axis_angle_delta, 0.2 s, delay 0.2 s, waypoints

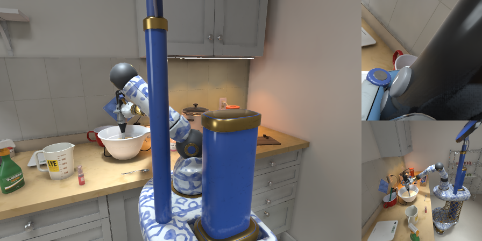R 637 201 265, 82 55 -14, 55 -83 0, 4, tips 0 -4 142, 12 12 142, -6 7 137. Base. Camera -542 294 497, 89 -38 -25, -39 -92 -1

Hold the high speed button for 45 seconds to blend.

position: -0.2 0.3 0.1; rotation: 0.69 -0.70 0.18 0.3; gripper: 0.0; thumb: 0.0 1.3 -0.6; index: -0.5 -0.8 -0.3; middle: 0.7 -1.0 -0.7
base: 0.0 0.0 0.0
